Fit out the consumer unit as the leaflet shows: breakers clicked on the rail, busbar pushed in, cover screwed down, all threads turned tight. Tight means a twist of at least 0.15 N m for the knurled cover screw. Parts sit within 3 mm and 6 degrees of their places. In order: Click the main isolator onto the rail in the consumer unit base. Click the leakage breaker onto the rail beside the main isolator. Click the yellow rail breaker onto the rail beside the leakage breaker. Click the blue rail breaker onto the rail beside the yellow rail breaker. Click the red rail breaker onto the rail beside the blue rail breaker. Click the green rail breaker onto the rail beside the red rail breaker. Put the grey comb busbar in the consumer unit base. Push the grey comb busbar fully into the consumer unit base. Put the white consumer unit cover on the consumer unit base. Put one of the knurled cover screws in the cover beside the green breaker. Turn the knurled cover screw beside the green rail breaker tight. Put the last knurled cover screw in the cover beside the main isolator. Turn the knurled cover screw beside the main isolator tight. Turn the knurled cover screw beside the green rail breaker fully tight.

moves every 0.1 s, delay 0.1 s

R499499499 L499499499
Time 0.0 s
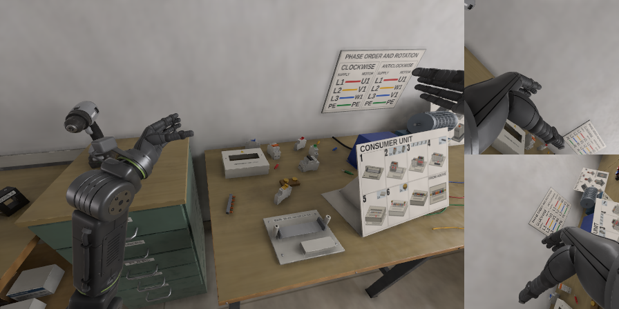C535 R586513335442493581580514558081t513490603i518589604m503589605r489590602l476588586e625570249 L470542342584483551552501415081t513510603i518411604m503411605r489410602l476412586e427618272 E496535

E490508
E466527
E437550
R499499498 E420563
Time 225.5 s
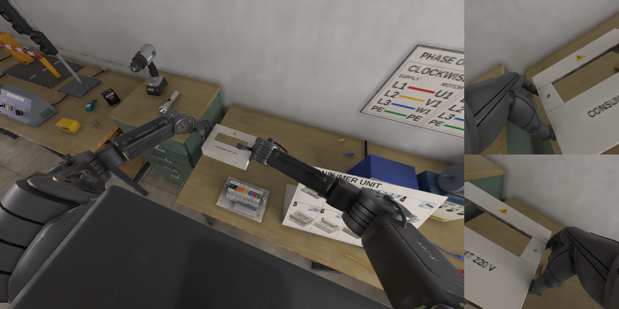C558 R522651350477597510541500591046t508500605i510579605m505537562r492533555l483533549e577597271 L474651371524597490460500408045t508499605i510421606m505463556r492465550l482466545e406596298 E522558

R499499494 L505499493t505502500i503499500m500500501r500500501l500500501
R502500483 L509500481m500500501l500500501
R506501469 L513501468500500500500t505503500i503498501m500500502r500501501
R510502457 L517501456r500501501l500500501
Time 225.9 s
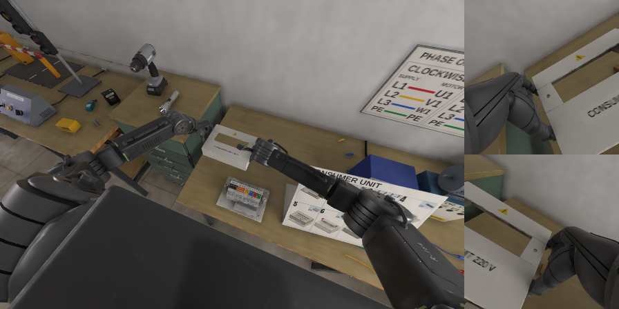C558 R522651348477597510541500591046t508500605i510580605m505537562r492533555l483533549e578597270 L475651369524597490460500408045t508500605i510421605m505463558r492465552l482467547e405596297 E522558

R513502450500499501500 L519502449i503498500m500500502r500501502
R515503447e531505470 L520503445499500500500t505502500i503499500l500500501
R515503447 L521503444t505499501i503502501r499500500
R515504447499498501500 L520503444t505500500i503500500m500500499r500499499l500500499
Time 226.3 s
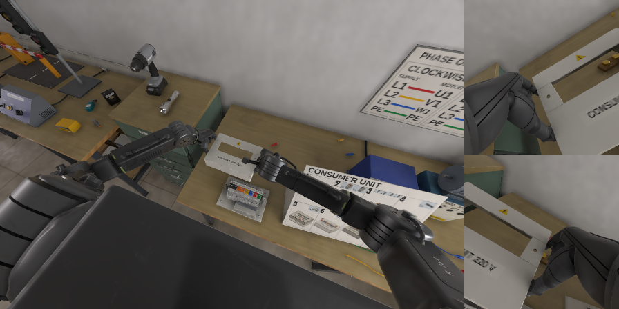C558 R526652335477597511541500591046t508500605i510580605m505537562r492533555l483533549e586600262 L479652356523597490461500408045t508500605i510421606m505463560r492466554l482467548e403598291 E522558

R515504447 L521503444499500499500t505501500
R515504446 L521504443t505498501i503502501m500500498
R515504448 L520504445499499499500t505500501i503501501r500500499
R514507451e522498467 L519507448i503500500
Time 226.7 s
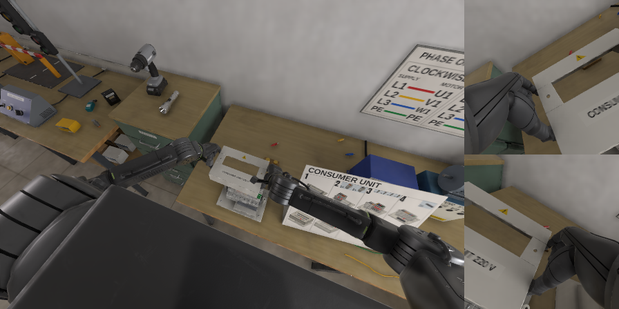C558 R532654319476597510540501592046t508499605i509580605m505537562r492533555l483533549e595601250 L484654339523597490461499408045t507500605i509421606m505463559r492466553l482467547e401602282 E522558

R511512459 L516511457i503501500
R506520472 L512519470t505496501i503505501m500500499r500500499l500500499
R502526484 L508526482t505498500i503503501m500500498r500499498l500499498
R499530493 L505531491t505500500i503501501
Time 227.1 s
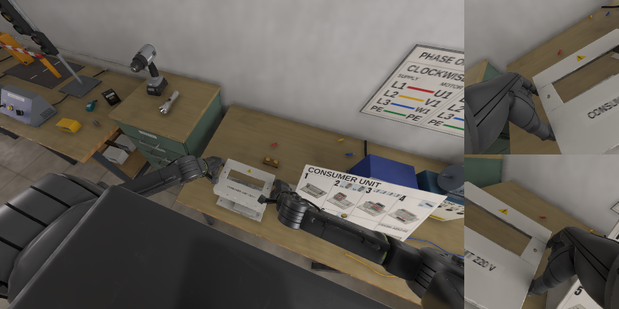C558 R536659305476597510540501592046t508499605i509580605m505537562r492533555l483533549e601601240 L488658326523597489462499407044t507499605i510422606m505463558r492466552l482467547e403607273 E522558

R498531497500499501500 L503532495t506501500i503499500l501500500
R497531498 L502532496t506502500i503499500m500500501r500500501
R497527498 L503528496i503499500m500500502r500501502l500501502
R497518499 L503518497t505503500i503498500
